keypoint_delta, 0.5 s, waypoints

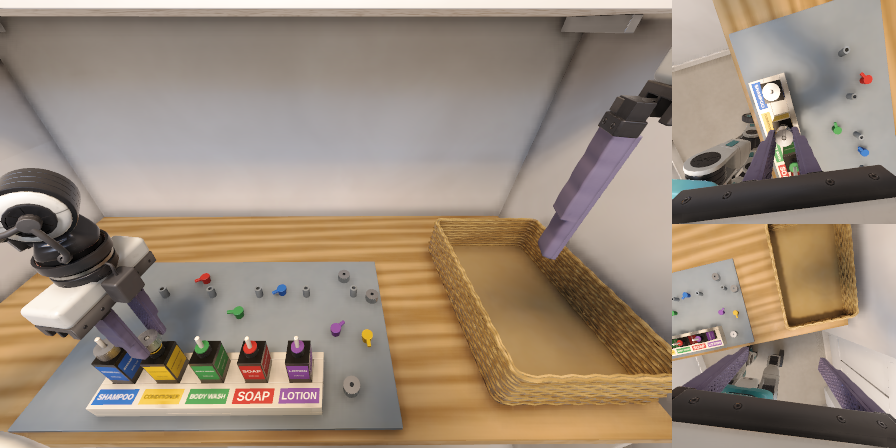R 277 169 169, 0 100 0, 94 0 -34, 128. L -305 403 223, 0 100 0, 12 0 99, 30. Base. Head 20 37. Camera 561, 0 60 80, 100 0 0

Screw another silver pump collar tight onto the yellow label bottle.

R500500500 L500510499499501492501501510 B500500500
